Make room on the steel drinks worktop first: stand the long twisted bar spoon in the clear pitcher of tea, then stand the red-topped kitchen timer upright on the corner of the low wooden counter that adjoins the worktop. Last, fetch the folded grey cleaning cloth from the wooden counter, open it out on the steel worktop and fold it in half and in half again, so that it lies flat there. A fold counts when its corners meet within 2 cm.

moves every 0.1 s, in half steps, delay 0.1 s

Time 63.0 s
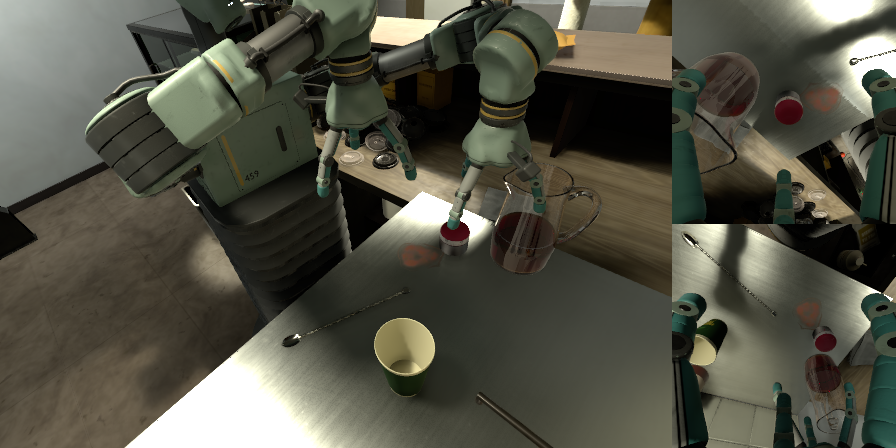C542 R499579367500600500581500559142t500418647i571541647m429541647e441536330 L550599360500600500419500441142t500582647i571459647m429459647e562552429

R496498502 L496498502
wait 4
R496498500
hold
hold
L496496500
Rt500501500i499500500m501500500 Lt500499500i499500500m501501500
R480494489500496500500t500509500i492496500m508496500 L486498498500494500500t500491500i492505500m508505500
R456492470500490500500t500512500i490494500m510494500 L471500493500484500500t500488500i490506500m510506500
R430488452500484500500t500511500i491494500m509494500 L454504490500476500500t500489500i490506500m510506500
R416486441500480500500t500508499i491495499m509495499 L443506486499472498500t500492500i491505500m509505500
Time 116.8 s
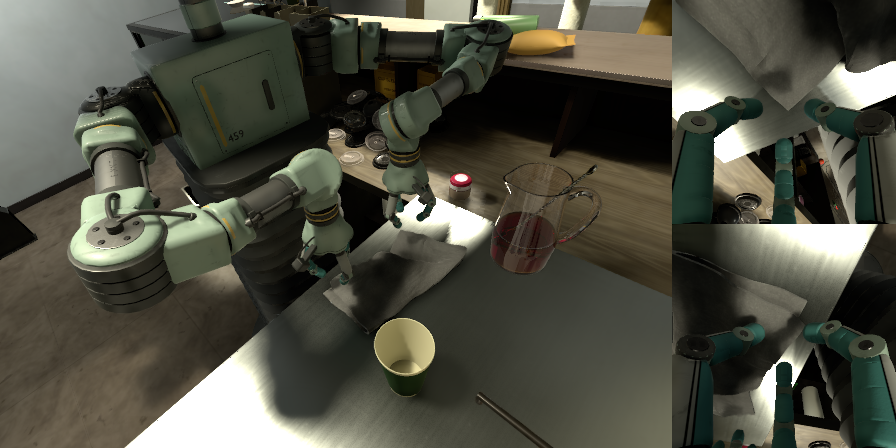C542 R479633358500600499448500586042t500471646i525514647m475515647e430560311 L520632392500600500430500428044t500530646i526485646m474485647e569564441

L496498502
hold
L496498502
hold
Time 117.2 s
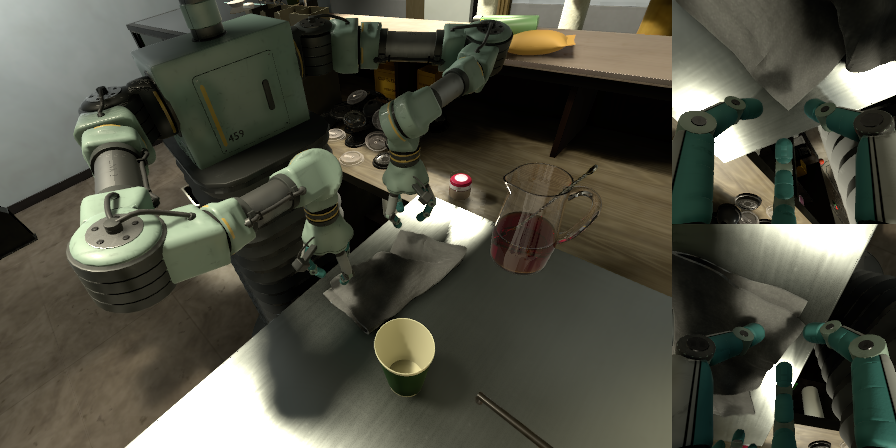C542 R479632358500600499449500586042t500471646i525514647m475515647e430560311 L520632392500600500430500428044t500530646i526485646m474485647e569564441

hold
R490518511500516500500 L493524503t500498499i498501499m503502499
R484536518500532500500 L488548503t500495499i493504498m508504498
R478552525500540500500e501550506 L486564504t500498500i498501500m503502499
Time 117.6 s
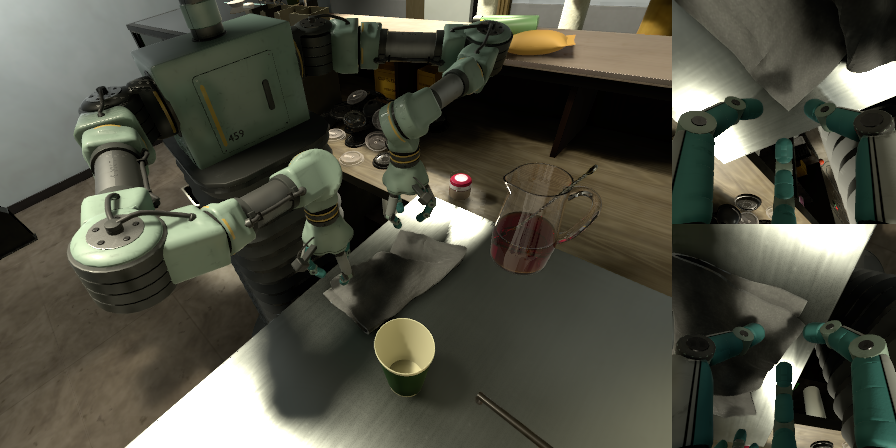C542 R478635359500600499454500589042t500471646i525514647m475515647e430562311 L520635392500600500430500428040t500528646i525486646m476486646e569566441

R481552522500536500500 L487562501t500495499i494504498m506504498
R485544515500524500500 L492550501t500503501i503499501m496498501
R491536509 L495538502
R495522504 L496522502
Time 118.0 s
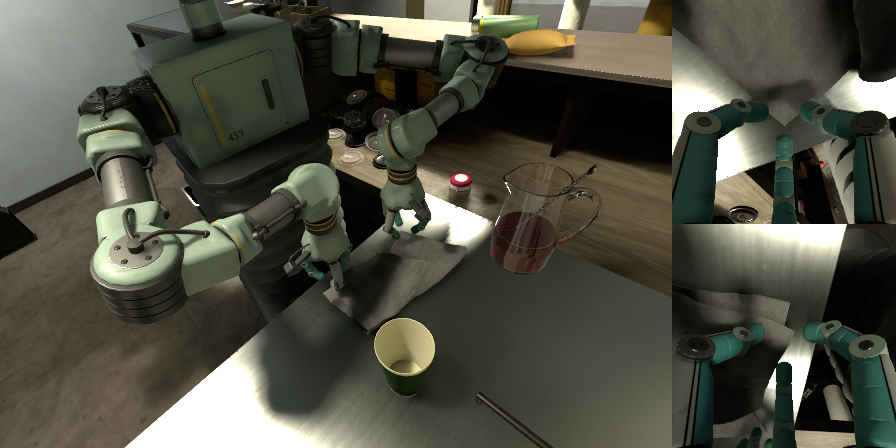C542 R476642362499600500469500595042t500471646i525514647m475515647e430569312 L519644392500600500430500428038t500528646i523487646m477487646e568572440

hold
hold
Rt500504500i496498500m504498500 Lt500496500i498501500m503502500
Rt500505500i495498500m504497500 Li497502500m504502500
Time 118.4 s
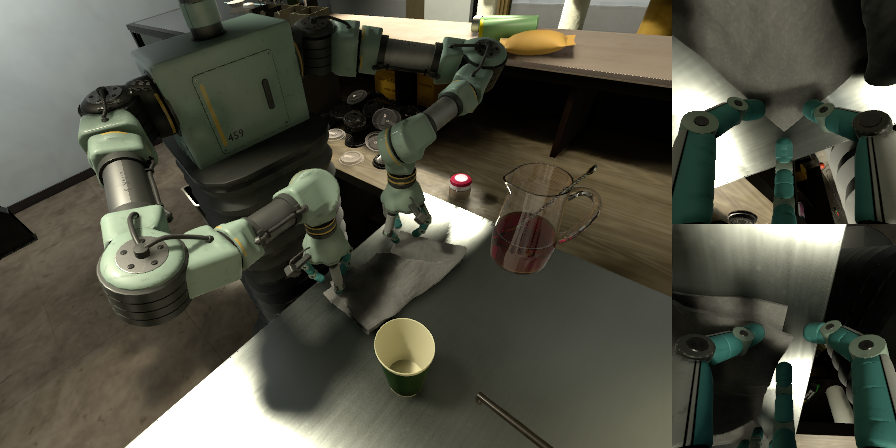C542 R476644362499600499469500595041t500472646i525514647m475514647e430570312 L519645392500600499430500428040t500528646i524486646m476486646e567572441

Rm504497500 Lt500496500
Rt500505500i495498500m505497500 Lt500496500i497502500m504502500
Rt500505500i496497500m505498500 Lt500496500i497502500m504502500
Rt500505500i496497500m505498500 Lt500496500m504502500
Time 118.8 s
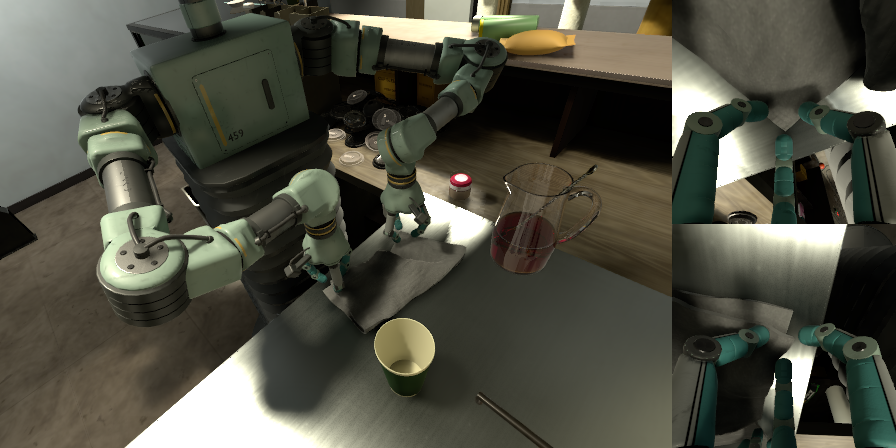C542 R476644362499600499469500595029t500478647i519511647m480511647e430570312 L519645392500600499430500428031t500523646i521488646m480489646e567572441

Rt500505500i495497500m505497500 Lt500496500i497501500m504502500
Rt500505500i495497500m505497500 Lt500496501i497501501m504502500
Rt500505500i495497500m505497500 Lt500496501i497501501m504503500
Rt500505500i495497500m505497500 Lt500496500i497502500m504503500
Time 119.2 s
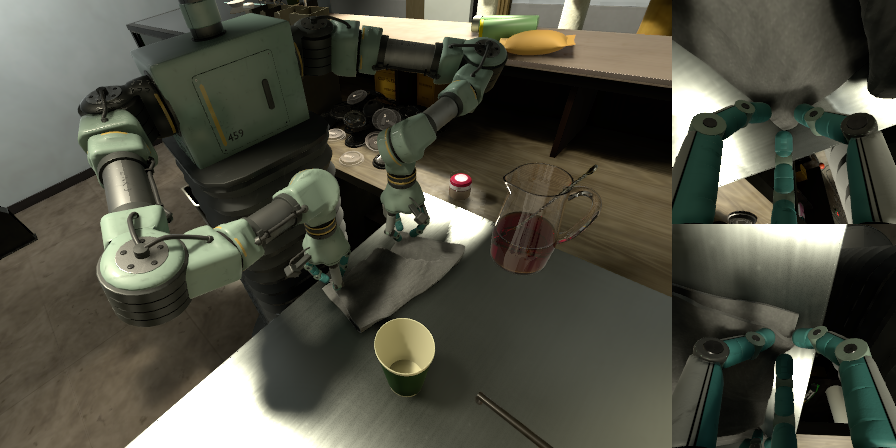C542 R476644362499600499469500595017t500483647i514508647m486509647e430570312 L518645392500600499430500429023t500518647i519489647m484491647e567572441

Rt500505500i495497500m505496500 Lt500495500i496503500m504503500
Rt500505500i495497500m506496500 Lt500494500i496503500m505503500
Rt500506499i494497499m506496499 Li496502500m505503500
Rt500506500i493496499m507496499 Lt500500499i495502500m505504499
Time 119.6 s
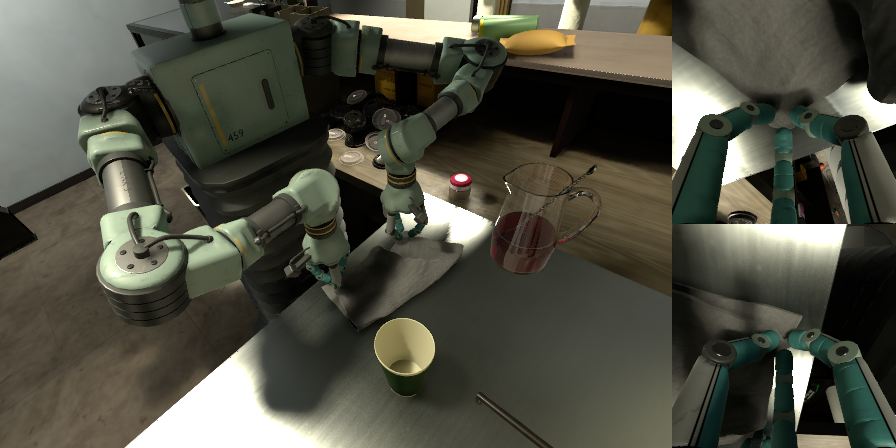C542 R476644362499600499469500595008t500488647i510506648m490506648e430570312 L518645392500600499430500429014t500514647i515492647m488492648e567572441

Rt500506500i493496499m507495499 Li495503500m506504499
Rt500506500i493496499m507496499 Lt500501500i495503500m505504499
Rt500507499i493496499m508495498 Li495503500m505503500
Rt500508499i494496499 Lt500501501i495502500m505504500
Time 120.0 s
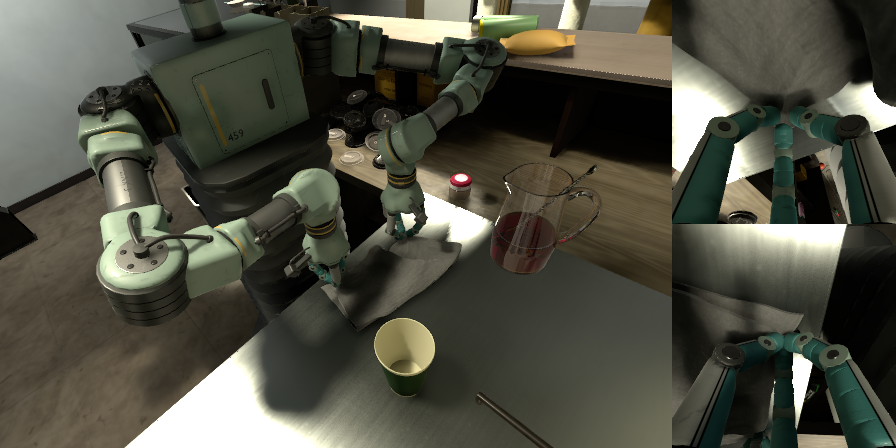C542 R476644362499600499469500595000t500493648i505503648m494504649e430570312 L519645392500600499430500428008t500514647i511494647m492495648e567572441

Rt500508496i491495495m511494494 Lt500501500i495502500m506504499
Rt500519489i476486483m524486483 Li494503499m507505498
Rt500528480i465480468m535480468 Li496502499m504503498
Rt500530478i463478464m538478464 Lt500489495i486507491m517510489
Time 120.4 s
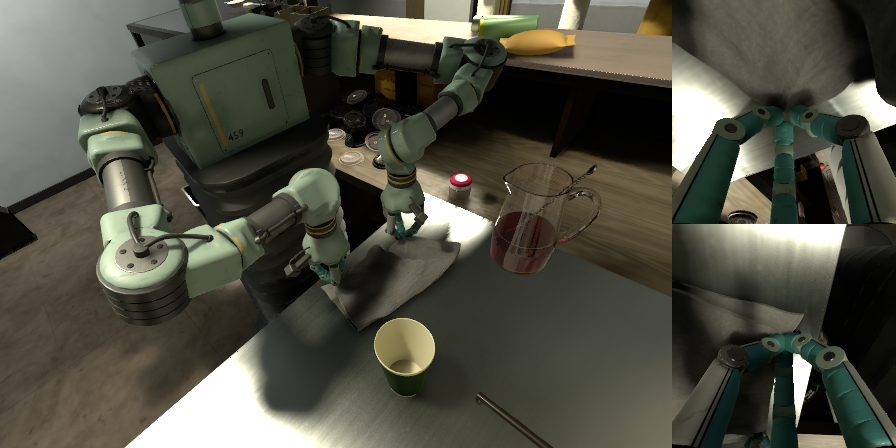C542 R476644362499600499469500595000t500495648i505504649m495503649e430570312 L519645393500600499430500428006t500515647i509497648m493497649e567572441

Lt500479489i474513480m529516477
Rt500529479 Lt500473483i467517469m536520465
Lt500478486i470515473m533517468
hold
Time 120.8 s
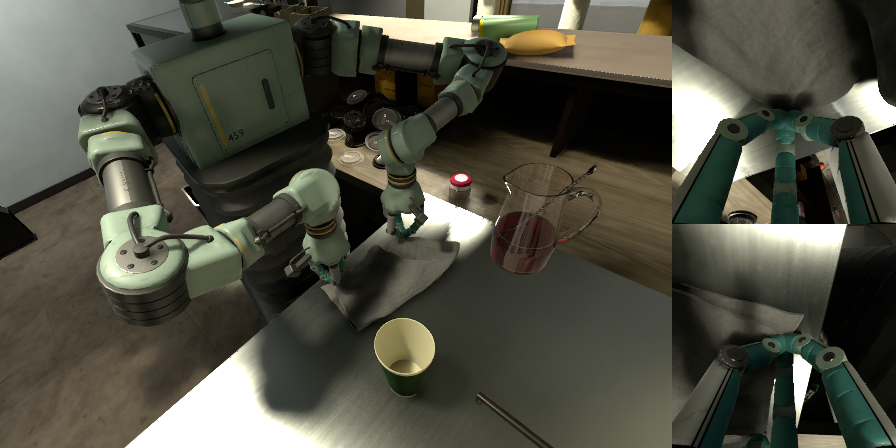C542 R476644362499600500469500595000t500495647i505504649m495504649e430570312 L519645393500600500430500428000t500509644i505500645m496500647e567572441

hold
hold
hold
hold
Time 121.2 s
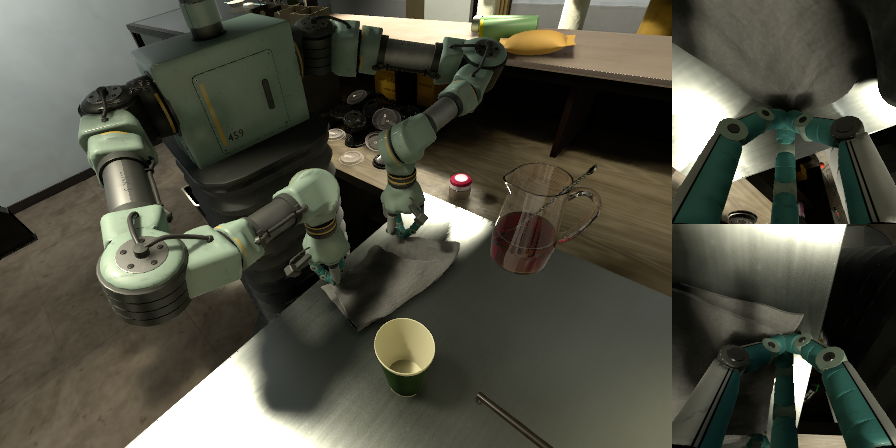C542 R476644362499600500469500595000t500495647i505504649m495503649e430570312 L519645393500600500430500428000t500508644i506500645m496500647e567572441

hold
hold
hold
hold
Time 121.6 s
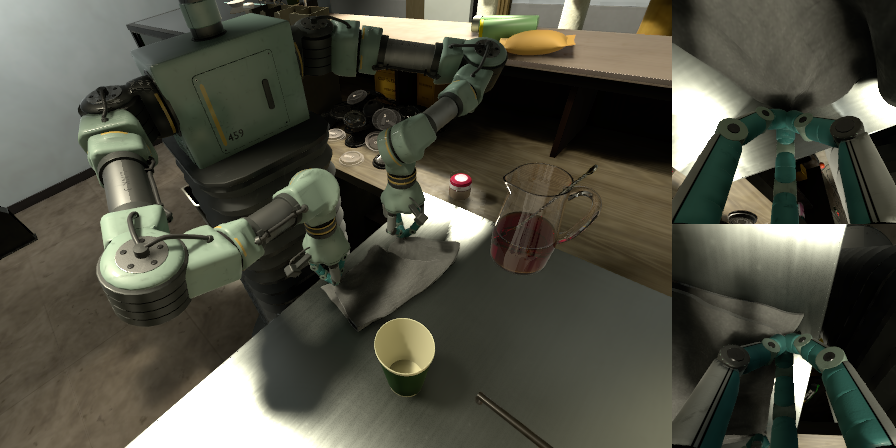C542 R476644362499600500469500595000t500495647i505504649m495503649e430570312 L519645393500600500430500428000t500508644i506500645m496500647e567572441

hold
hold
hold
hold
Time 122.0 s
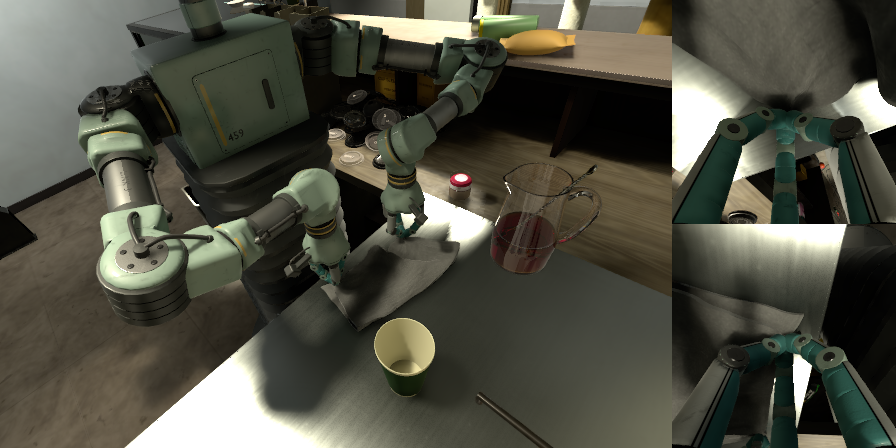C542 R476644362499600500469500595000t500495647i505504649m495503649e430570312 L519645393500600500430500428000t500508644i506500645m496500647e567572441

hold
hold
R496490500 L496488500
R496478500 L496476500
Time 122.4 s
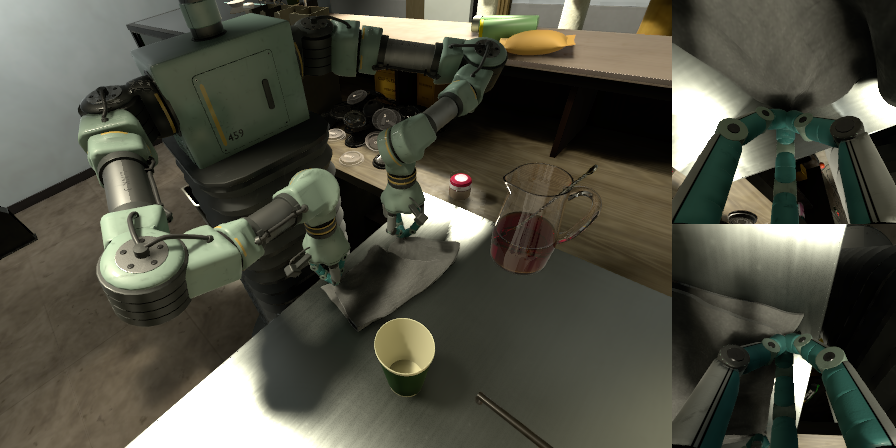C542 R476644362499600500469500595000t500495647i505504649m495503649e430570312 L519645393500600500430500428000t500508644i506500645m496500647e567572441

R497462499 L497462499
R498450501 L498450501
R498440501 L496440502
R499438503 L496436502
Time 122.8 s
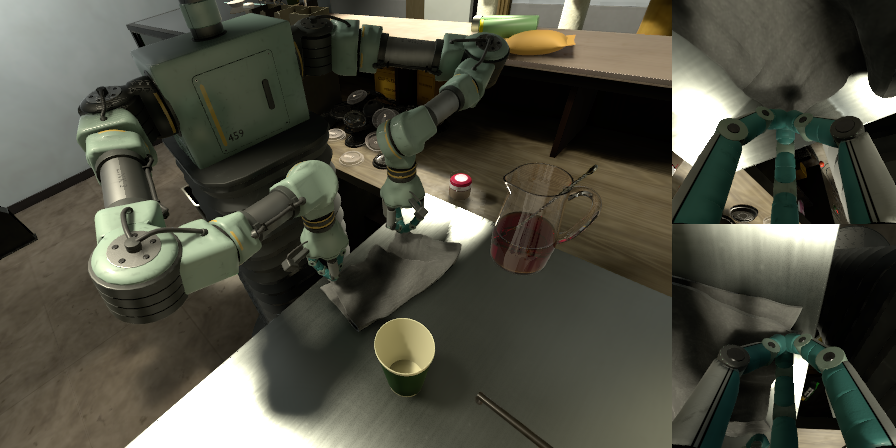C542 R476637362499600499469500595000t500495647i505504649m495504649e430566311 L519639392500600500430500428000t500508644i506500645m496500647e568569440

R496452502 L496452502t500502503i498498502m504500500
Rt500501500i499498498m502498498 Lt500501503i497499502
L498488501t500500502i497499501m501499499
Rt500501499 Lt500496500
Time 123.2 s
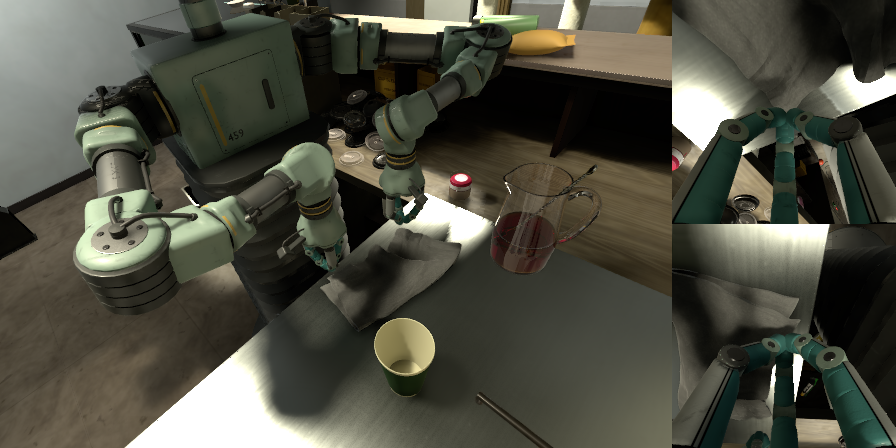C542 R476632362499600499469500595000t500494648i506505649m493504649e430562311 L518633393500600500430500429000t500511647i507498648m494498649e569565440

Lt500494499
Lt500494500
Rt500505498i493495496m507496496 Lt500496498i492504496m508504496
Rt500504498i495496497m505497497 Li492504496
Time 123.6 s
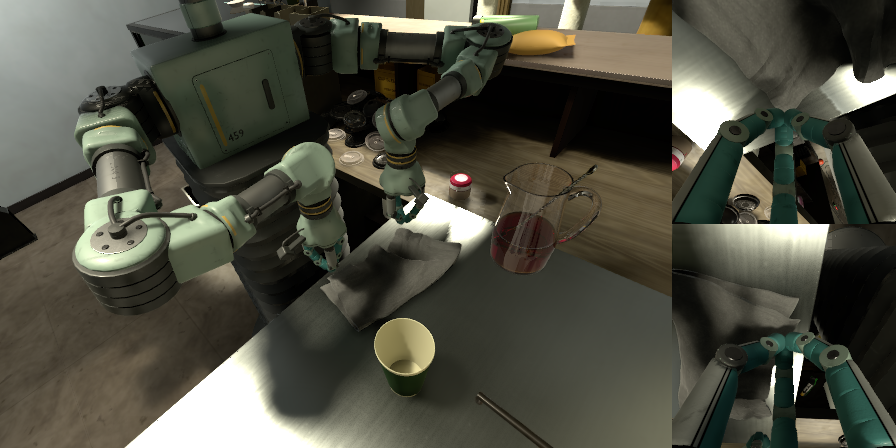C542 R476631362499600500469500595000t500493648i507505649m493504649e430562311 L519633393500600500430500428000t500507648i507496648m493496648e569565440

Li494504496m507504496
Lt500496498i493504496m507504496
hold
Rt500504498m505496496 Lm507504496
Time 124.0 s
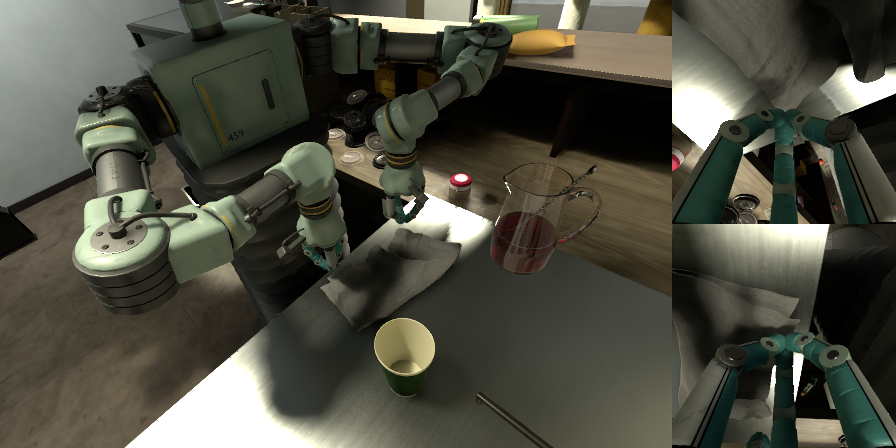C542 R476631362499600500469500595000t500494648i507505649m493504649e430562311 L519633393500600500430500428000t500508647i506497648m494497648e569565440

hold
Ri494496496m506496496
Rt500505498 Lm506504496
Rm507496497
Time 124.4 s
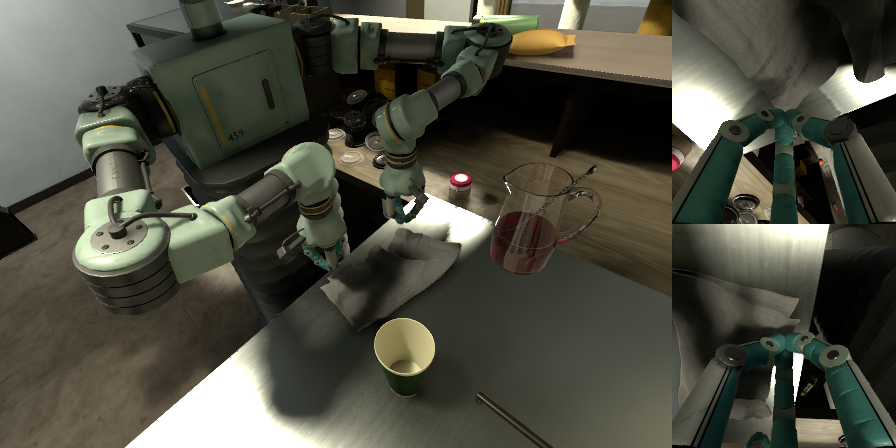C542 R476631362499600500469500595000t500494647i506505648m493504648e430562311 L519633393500600500430500428000t500508647i506497648m494497648e569565440

Ri494496496
Rt500504498m506496497 Li494503496
Ri495496497 Lt500496498
hold
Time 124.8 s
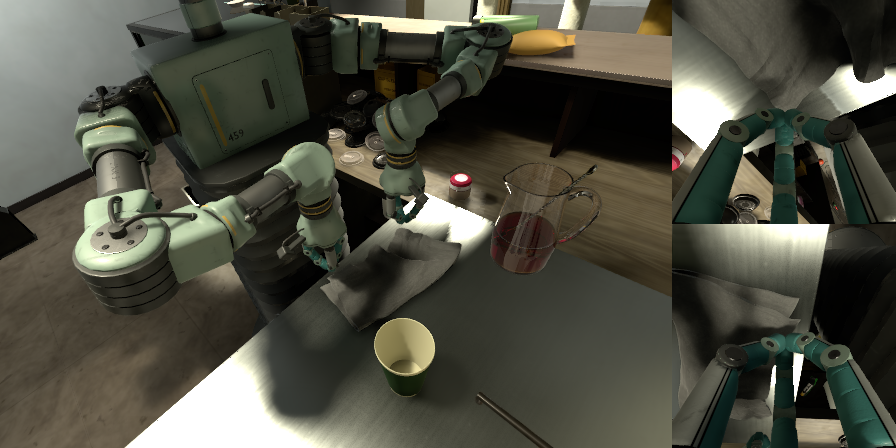C542 R476632362499600500469500595000t500494647i506505648m493505649e430562311 L519633393500600500430500428000t500508647i506497648m494497648e569565440

Ri494496497
hold
hold
Rt500503498m505497497
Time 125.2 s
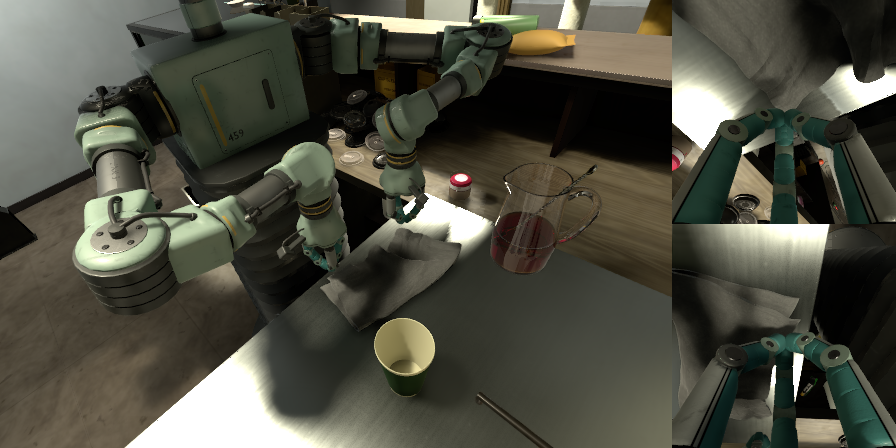C542 R476632362499600500469500595000t500494647i507505648m493505649e430562311 L519633393500600500430500428000t500508647i507497647m494497648e569565440

hold
hold
Rt500504498i494496496m506496496 Lm505504496
Ri493496496m507496496
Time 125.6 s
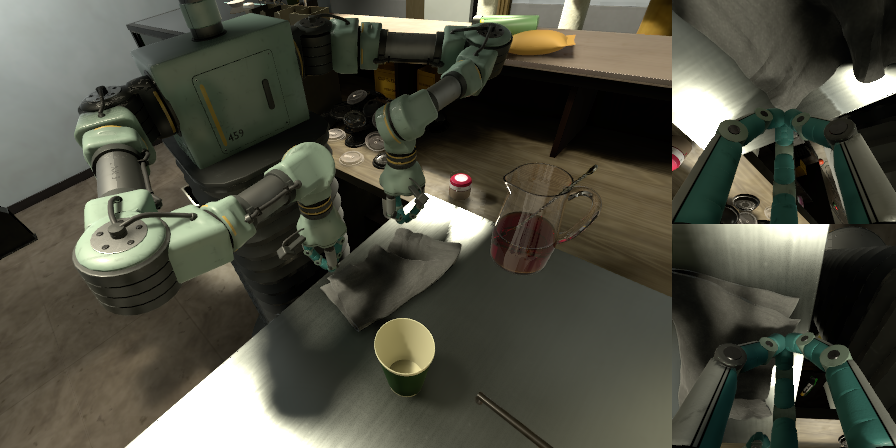C542 R476632362499600500469500595000t500493647i506505648m493504648e430562311 L519633393500600500430500428000t500508647i507497647m494497648e569565440

Lt500497498
Li495504497
R495506509t500499498i498498497m502499497 L496506502t500502499i500501498m500501498
R494518516t500487500i509505499m491506499 L495518504t500513501i512494500m488494500
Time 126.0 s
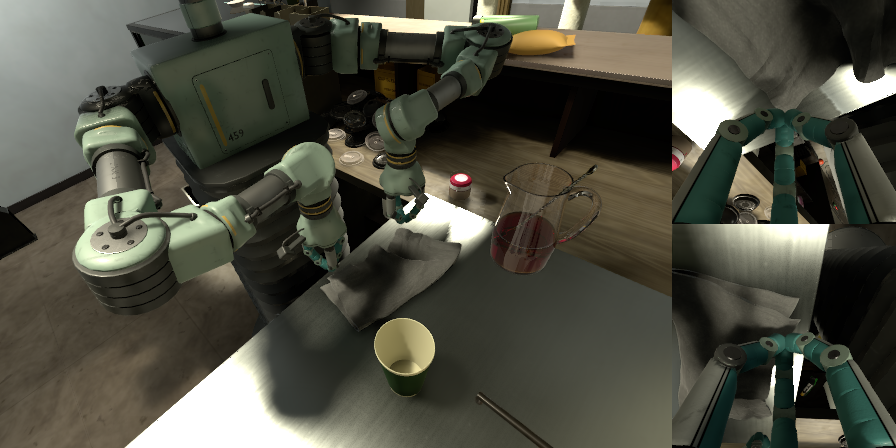C542 R476632362499600499469500595000t500493647i506505648m493504648e430562311 L519633393500600500430500428000t500509646i507497647m493497647e569565440

R495520518t500479500i518510499m482511499 L495520504t500519500i521488500m479488500
Rt500478500i519511500m481512500 Lt500522500i521487500m479488500
R496504506m486508500
Lt500507500
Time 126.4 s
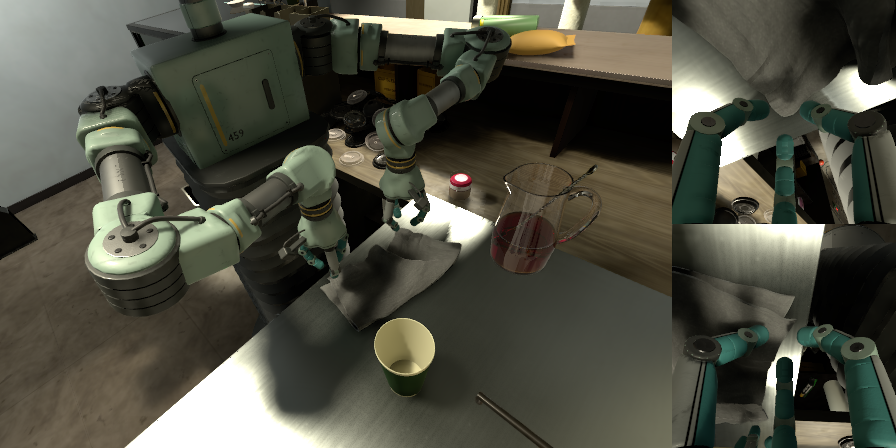C542 R476634364499600499469500595040t500471646i523514647m476515647e431564312 L518636393500600500430500428044t500531646i526486647m474486647e568567441

hold
Rm499500500 Li500499500m500499500
Rt500501501m500499500
Ri500499500 Li499500500
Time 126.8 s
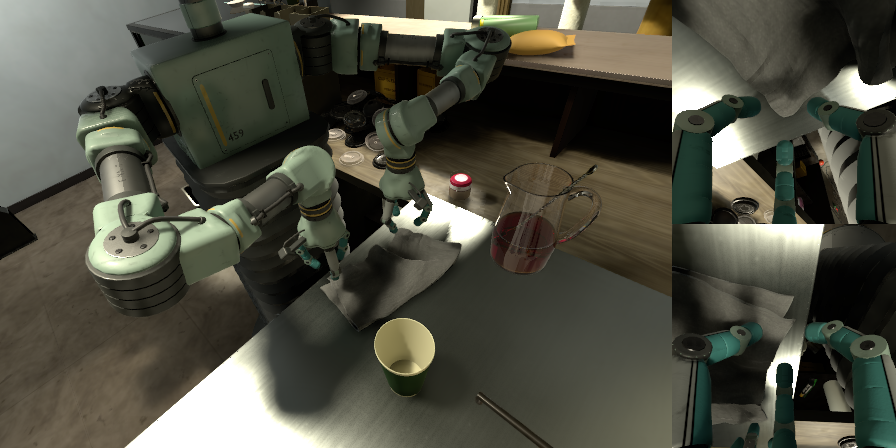C542 R476634364499600500469500595045t500469646i526516647m474516647e431564312 L518636393500600500430500428049t500533647i528484646m472484647e568567441

Rt500501500
hold
hold
hold
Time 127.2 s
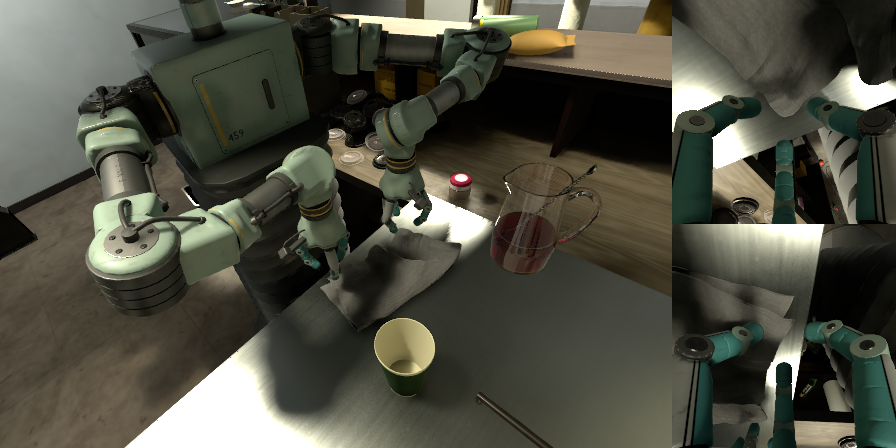C542 R476634364499600500469500595044t500470646i526515647m474515647e431564312 L518636393500600500430500428049t500533647i528484646m472484647e568567441

hold
hold
hold
L496498500
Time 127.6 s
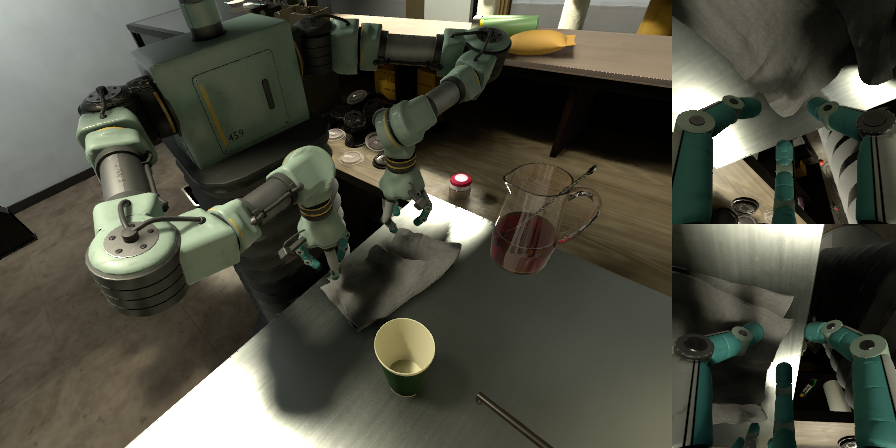C542 R476634364499600500469500595044t500470646i526515647m474515647e431564312 L518636393500600500430500428049t500533647i528484646m472484647e568567441

R496500500
hold
L496496500
hold
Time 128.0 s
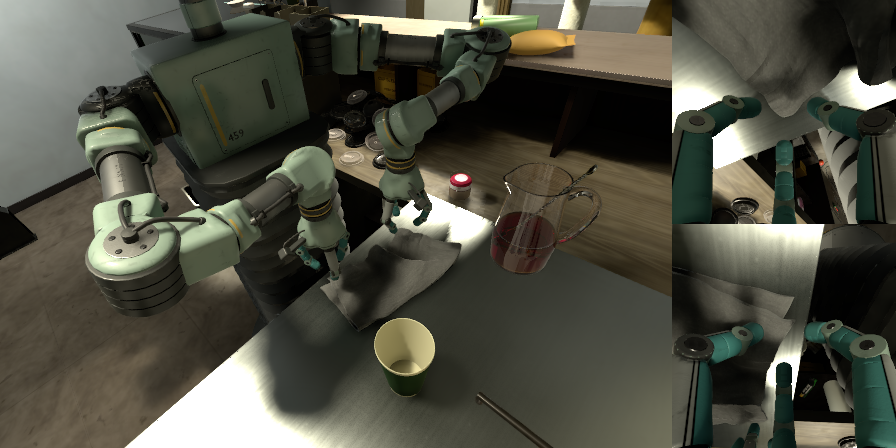C542 R475635364499600500469500595044t500470646i526515647m474515647e431564312 L518636393500600500430500428049t500533647i528484646m472484647e568567440

hold
R496516502497508488500 L496518502492500497500
R495536504494518476500 L495538502485500496500
R494548507494522472500 L495548504485500496500
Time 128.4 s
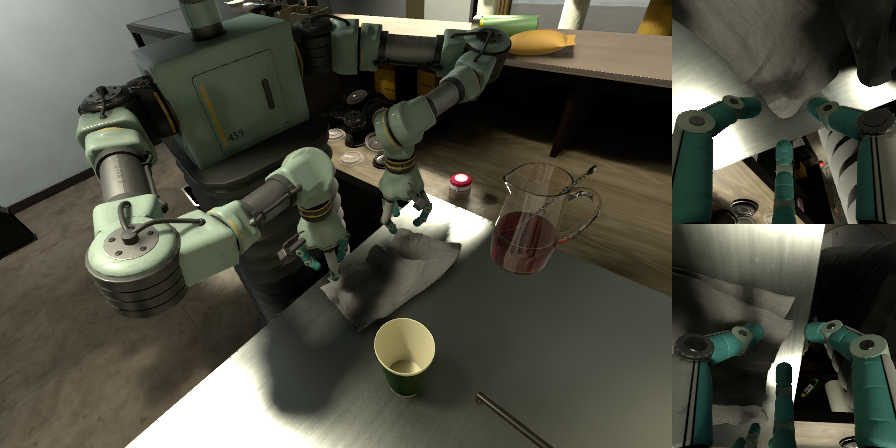C542 R476637364504600498472503596044t500470646i526515647m474515647e430566311 L518638393501600497430498428049t500533647i528484646m472484647e568569441

R495548509495520474500 L495542502488500497500
R496540506 L496532502
R497532503 L496526500
R496522502 L498516501
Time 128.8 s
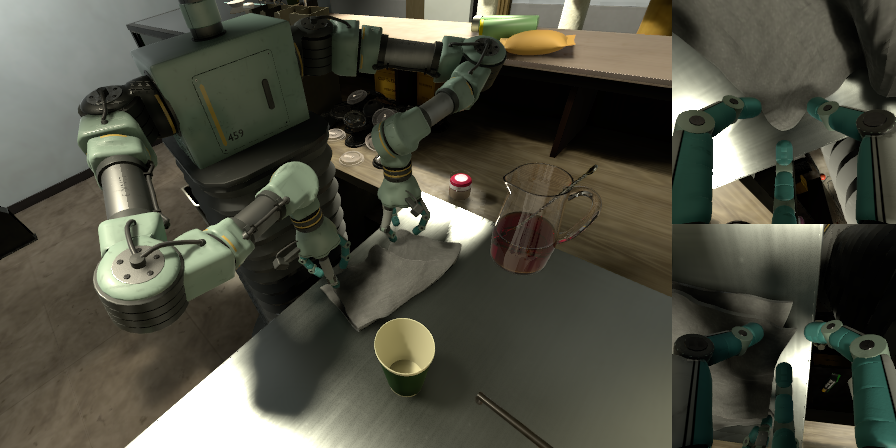C542 R476644365514599495481507598044t500470646i526515647m474515647e427574312 L518645393502600492430496429049t500533647i528484646m472484647e568573443

hold
L498504501
Rt500504500i497499500m504498500 Lt500495500i497502500m503502501
Ri496499500 Li496502500
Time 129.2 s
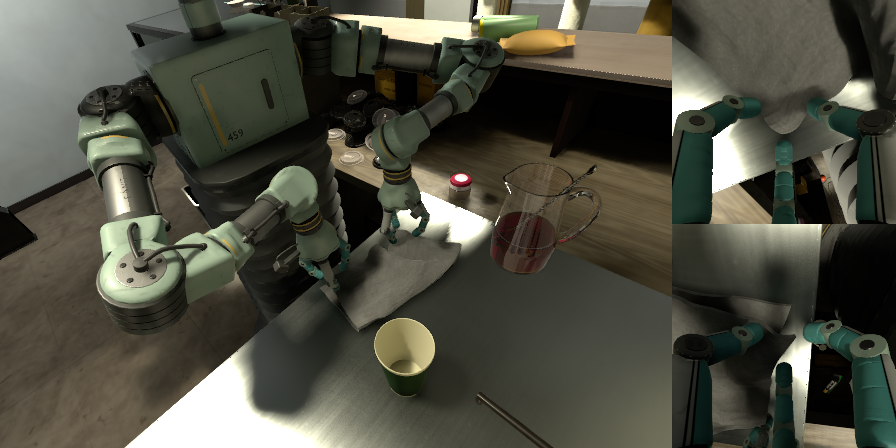C542 R475645365515599495481508598043t500470646i525514646m475515647e427575312 L518645393502600492430496429047t500532647i528484646m473484646e568574443

R499504498t500504500m505497500 Lt500495500m503502501
Rt500505500i497498501m505497500 Lt500495500i496502500m504502500
Ri497498501m505497500 Lt500495500i496502500
Rt500504500m505497500 Lt500495500i496502500m504502500
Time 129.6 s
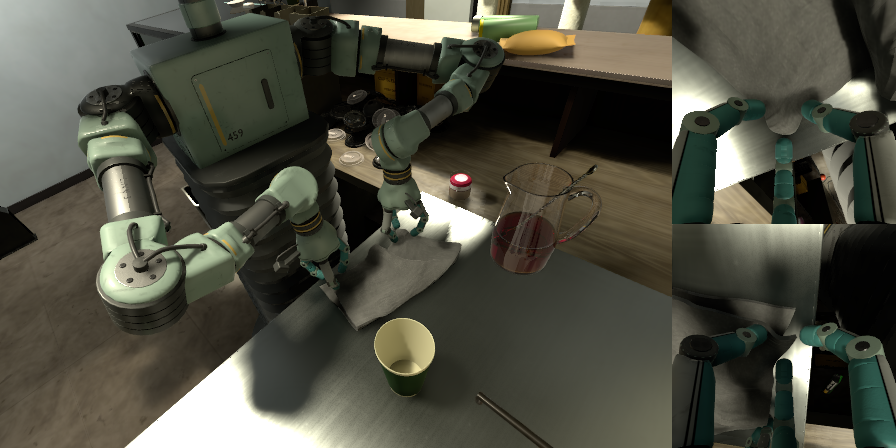C542 R475645365515599495482508598032t500475646i521512646m480512647e427575312 L518645393502600492430496429038t500525647i523486646m476486646e568574443

Rt500505500i497498500m505497500 Lt500495500i496502500
Ri496498500m505497500 Lt500495500i496502500m503502501
Rt500505500i496498500m505497500 Lt500495500i496502500m503502501
R497502503500500500500t500505500i496498500m505497499 L498502501t500495500m503502501
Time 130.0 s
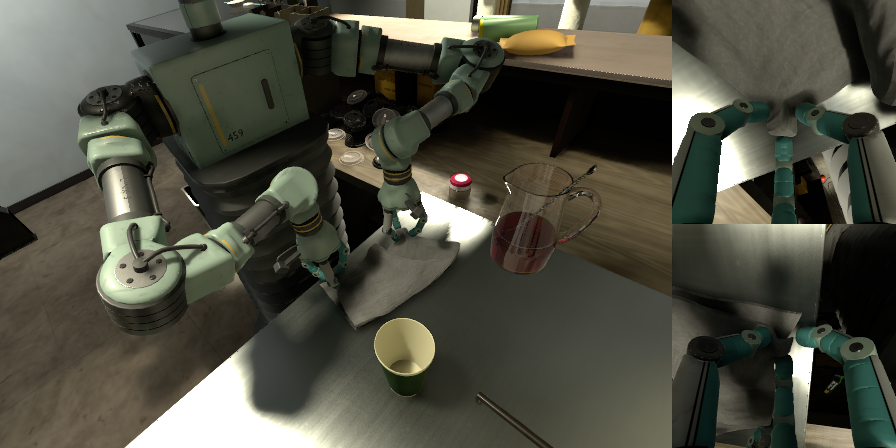C542 R476645364515599495482508598023t500479647i517510646m485509647e427575312 L518645393502600492430495429028t500520647i519489646m479488646e568574443

Rt500499500i496497500m505497499 Lt500495500i496502500m504502500
Ri496497500m505497500 Lt500495500i496502500m504502500
Ri496497500m505497500 Lt500495500i496502500m504503500
Ri495497500m505497500 Lt500495500i496503500m504502500
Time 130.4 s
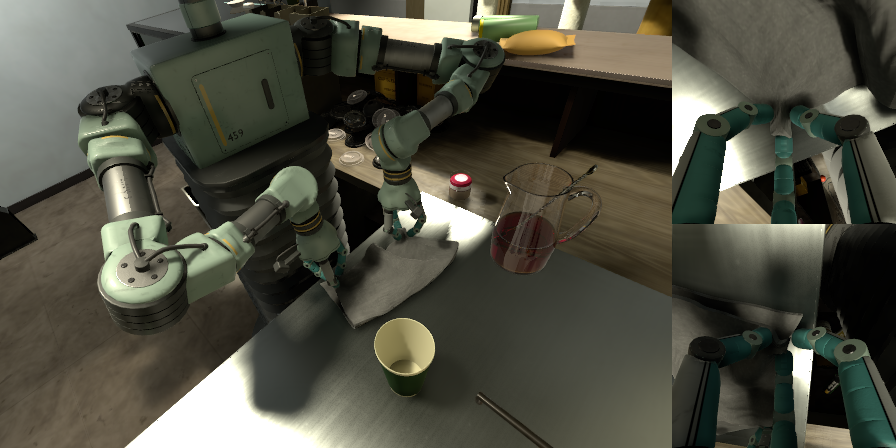C542 R476645365515599494482509598016t500479646i513508647m490506647e427575312 L518645393502600491430495429019t500514647i516491646m483490646e568574443

Ri495497500m506497500 Lt500495500m504502500
Ri495497499m506497499 Lt500495500i496503500m504502500
Ri494497499m506497499 Lt500499500i496503500m504503500
Ri494496499m506496499 Li496503500m505504500
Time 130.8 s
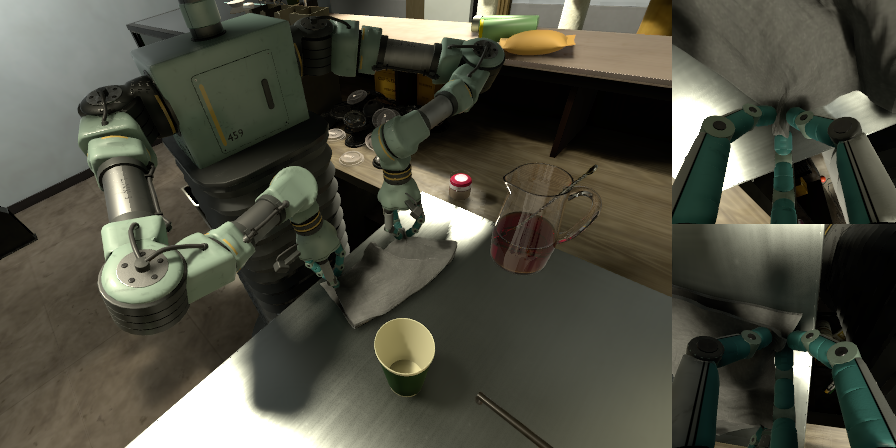C542 R476645365515599494482509598009t500479646i509506647m495503647e427575312 L518645393502600491430495429013t500511648i513492647m486491647e568574444

Lt500500499i495504499m506504499
Ri495496499 Li499501499m506504499
Ri494496499 Lm507504499
Ri493496499
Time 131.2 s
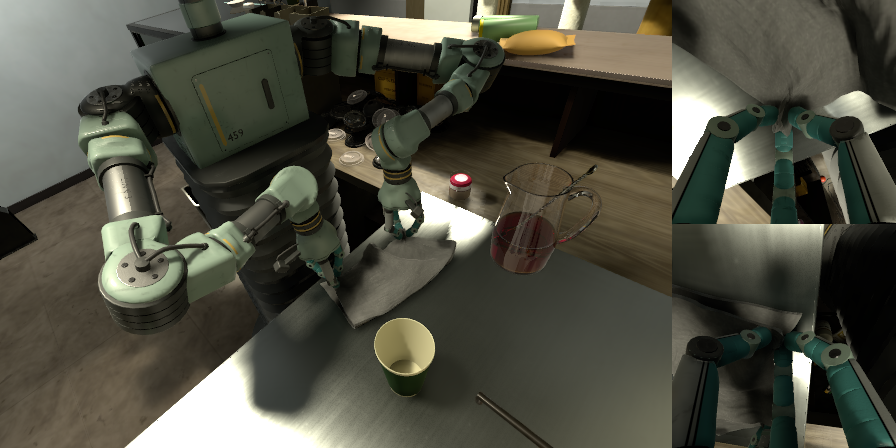C542 R476645365515599494482509598007t500478646i508504648m496501648e427575312 L518645393502600491430495429011t500512647i513493647m489493648e568574444

Rt500504499i491496495m510496495 Lm507504499
Rt500515494i478488484m523489484 Lm503502498
Rt500525487i468482471m534483470 Lt500488494i486507492m515509490
Rt500527485i465481467m536482465 Lt500479487i474514482m526515479
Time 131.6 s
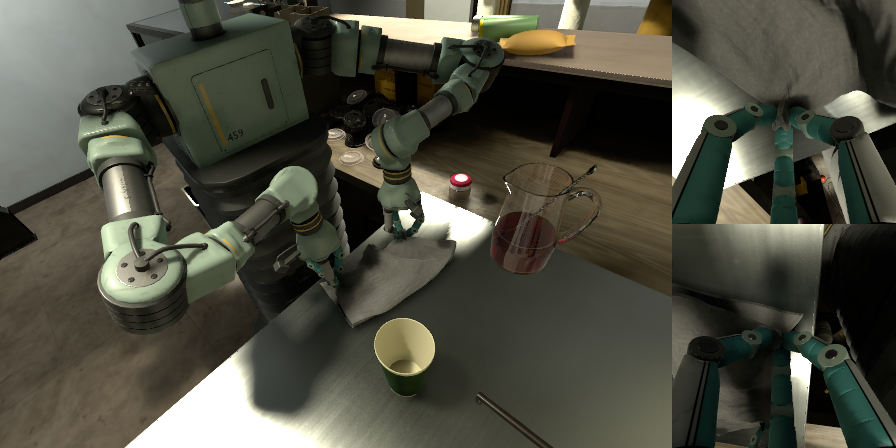C542 R476645365515599494482508598004t500481646i506501648m497499648e427575312 L518645393502600491430495429008t500512647i513493646m491495647e568574443

Lt500473482i467518473m533519470
R496502502m535483466
Li468517475
Lt500476484
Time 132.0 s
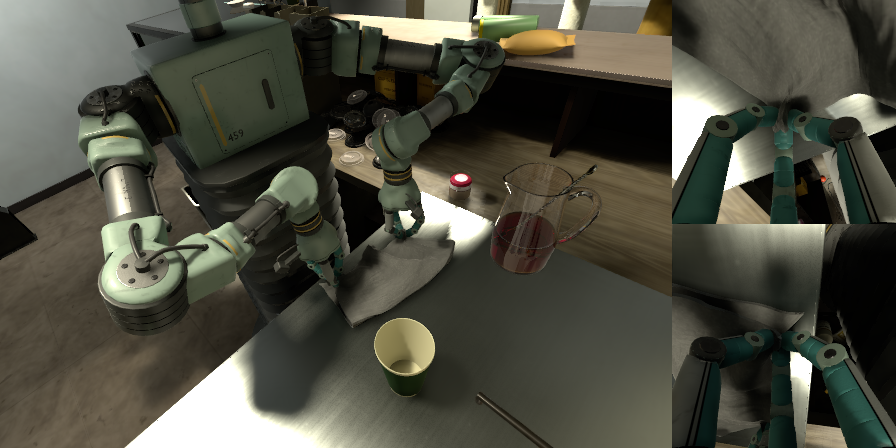C542 R476645365515599494482508598003t500482645i506500647m497498647e427575312 L518646393502600491430495429004t500509645i512495645m492495646e568574444

hold
Rt500524486
R496504502
L496502502
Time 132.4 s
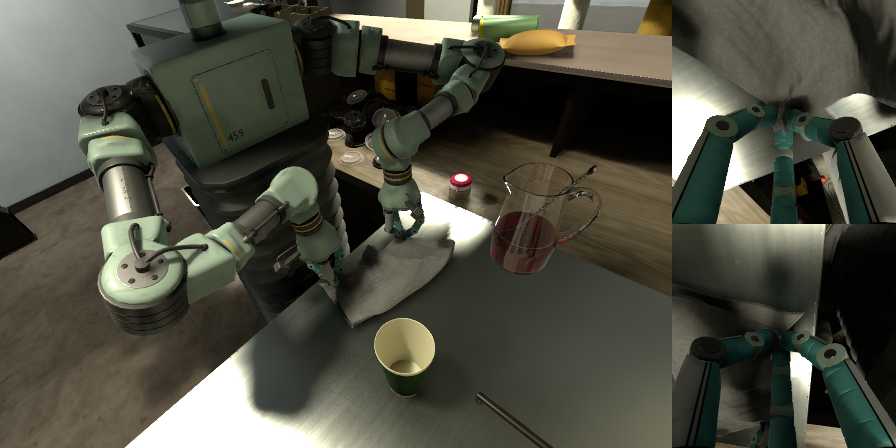C542 R476645364515599494482509598003t500482645i506500647m497498647e427575312 L518646393502600491430495429004t500509645i512495645m492495646e568574444

hold
hold
hold
R496504502
